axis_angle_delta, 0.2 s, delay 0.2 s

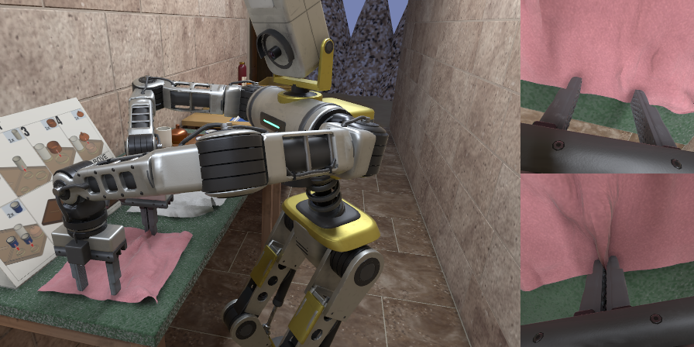R 391 -88 13, 0 0 -100, 82 -57 0, 2. L 521 90 25, 0 0 -100, -81 59 0, 56. Base. Camera 506 714 480, -42 -82 -38, -89 45 1

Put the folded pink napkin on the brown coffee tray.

right position: 0.0 0.0 0.0; gripper: 0.4
left position: 0.0 -0.1 -1.8; rotation: 0.39 0.09 -0.92 0.4; gripper: 4.8
base: 0.0 0.0 0.0
